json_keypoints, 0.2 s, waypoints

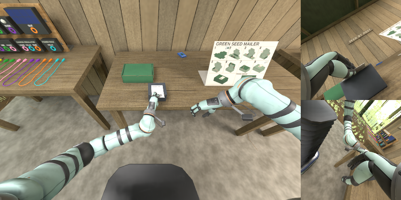R 379 -229 142, 0 0 -100, 17 99 0, 30, tips 13 18 104, 18 61 106, 3 61 105. L 535 -46 81, 81 -32 -49, -52 -2 -85, 0, tips 12 -39 104, 18 -45 105, 3 -49 106. Base. Head 0 44. Camera 150 -2 557, 61 0 -80, 0 -100 0
{"right": {"points": [378.6, -229.4, 262.3, 374.4, -253.9, 142.2, 382.9, -204.3, 142.3], "thumb": [12.8, 17.9, 104.4], "index": [17.8, 60.7, 105.5], "middle": [3.5, 60.9, 105.4]}, "left": {"points": [437.4, -7.8, 140.2, 529.5, -45.9, 72.6, 540.0, -45.5, 89.6], "thumb": [12.3, -38.6, 103.7], "index": [18.1, -45.0, 105.0], "middle": [2.6, -48.8, 105.9]}, "base": [0.0, 0.0, 0.000], "head": [0.001, 0.769]}

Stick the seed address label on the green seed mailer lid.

{"right": {"points": [380.1, -228.4, 262.0, 375.4, -253.6, 142.1, 384.0, -203.8, 141.9], "thumb": [12.7, 17.8, 104.7], "index": [17.8, 60.5, 105.8], "middle": [3.5, 61.1, 105.4]}, "left": {"points": [435.8, -6.0, 145.0, 527.4, -43.9, 76.6, 538.0, -43.5, 93.6], "thumb": [18.8, -73.5, 79.7], "index": [15.8, -20.0, 89.5], "middle": [4.6, -31.4, 96.4]}, "base": [-0.1, 0.0, 0.000]}
